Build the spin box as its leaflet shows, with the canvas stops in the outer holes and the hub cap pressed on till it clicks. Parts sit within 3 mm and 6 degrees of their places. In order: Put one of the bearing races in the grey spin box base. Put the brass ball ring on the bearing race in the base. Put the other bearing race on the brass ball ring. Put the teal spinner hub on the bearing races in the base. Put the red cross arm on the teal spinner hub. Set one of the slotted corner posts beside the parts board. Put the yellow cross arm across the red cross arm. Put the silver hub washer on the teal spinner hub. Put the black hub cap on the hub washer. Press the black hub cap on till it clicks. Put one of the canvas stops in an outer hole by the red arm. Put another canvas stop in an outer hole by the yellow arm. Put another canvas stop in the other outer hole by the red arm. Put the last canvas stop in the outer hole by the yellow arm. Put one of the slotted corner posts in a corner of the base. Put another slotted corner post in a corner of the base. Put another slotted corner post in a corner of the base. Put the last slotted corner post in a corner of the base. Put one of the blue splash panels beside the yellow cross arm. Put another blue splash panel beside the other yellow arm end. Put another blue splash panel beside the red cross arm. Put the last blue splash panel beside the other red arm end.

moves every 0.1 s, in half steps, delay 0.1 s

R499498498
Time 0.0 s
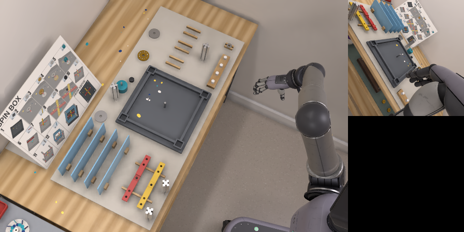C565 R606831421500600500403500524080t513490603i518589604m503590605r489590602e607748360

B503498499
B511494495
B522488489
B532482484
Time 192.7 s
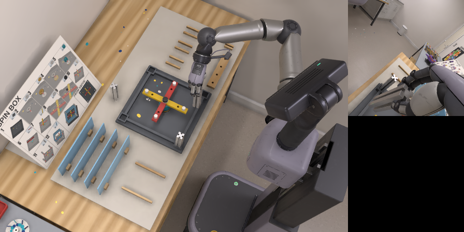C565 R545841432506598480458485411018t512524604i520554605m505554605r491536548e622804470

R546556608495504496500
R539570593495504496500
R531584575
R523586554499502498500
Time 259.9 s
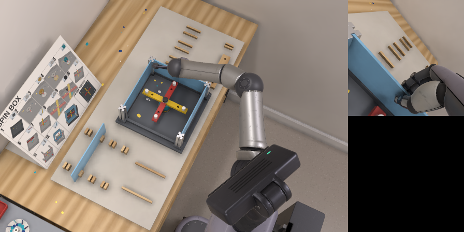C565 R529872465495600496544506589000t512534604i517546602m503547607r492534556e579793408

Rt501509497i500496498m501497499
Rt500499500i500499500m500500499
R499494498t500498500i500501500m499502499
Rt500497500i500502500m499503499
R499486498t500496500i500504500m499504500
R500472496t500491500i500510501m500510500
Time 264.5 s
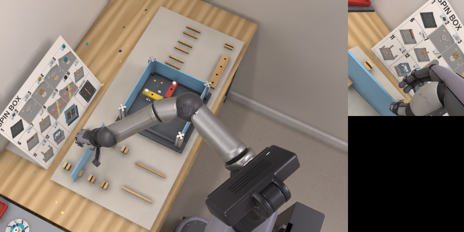C565 R443869384500600500411500545026t512520605i520558605m505559605r492534556e530790388

R503536501t500501500i501500500m500499500
R501540502t501506499i500497500m500497499
R502542499t500498500i500500501m500500501
R501540497
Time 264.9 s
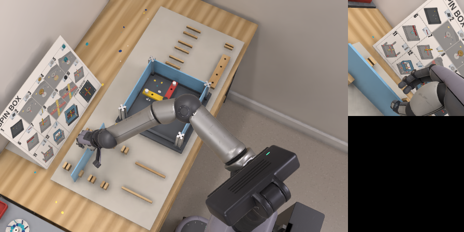C565 R443873385501600500411500545021t513523604i520557605m505557605r492534555e528792387

R501532497i500501500
R501520497
R501510497m500500499
hold
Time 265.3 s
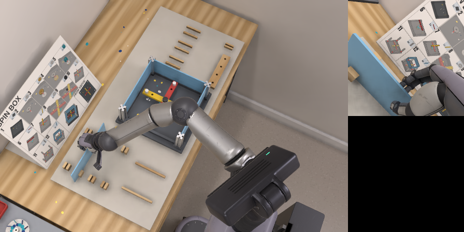C565 R443879385501600500411500545023t513521604i520557605m505557606r492534555e527795387

hold
hold
Rt500505500i498494500m498494500
Rt501513500i498489497m498494501
Ri498489497m498494501
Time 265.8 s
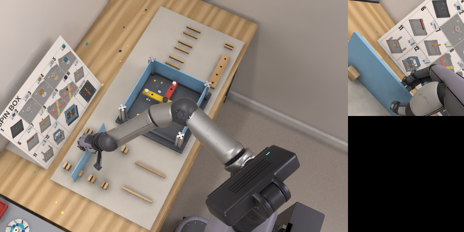C565 R443880385500600500411500545021t513522604i519556605m505556605r492534555e527796386

Rt502512499i499489496m500494501
Ri499490495m500494499
Rt501509497i499490495
Rt501514495i500490495
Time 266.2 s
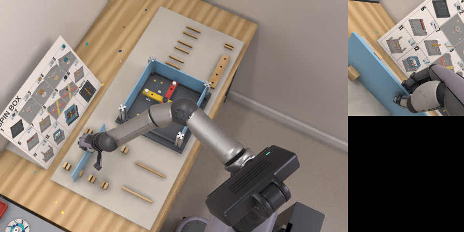C565 R443880385500600500411500545001t514533605i518545603m503548606r492534555e527796386

Rt501517493i500490495m500499500
Rt502520491m500498500
Rt502522490
Rt502523488m501496499
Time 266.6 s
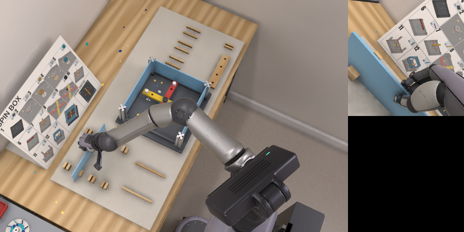C565 R443880385501600500411500545000t514534604i519545602m503547606r492534555e527796386

hold
hold
R501482497t498503499m500498499
R501464497t498505498m499496497
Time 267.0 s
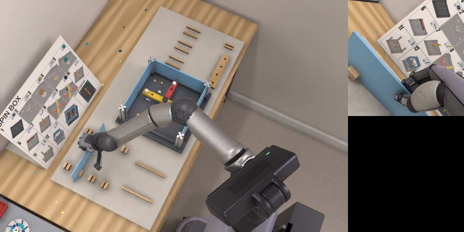C565 R443880385501600500411500545000t514536603i519547603m504548606r492534555e527796386

R501448497t498508497m499495496e514476508
R503440498t499513495m499495496
R506434499500496500500t499517494m500497498
R510424501500492500500m501497500
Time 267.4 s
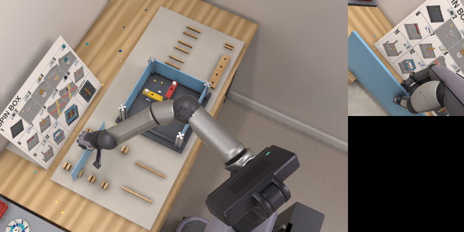C565 R443874385500600500411500545000t513532604i519544602m503545604r492534555e528792387

R526416508500480500500
R541412515501470502500
R554420521501460502500e584470550
R561434524503454501500
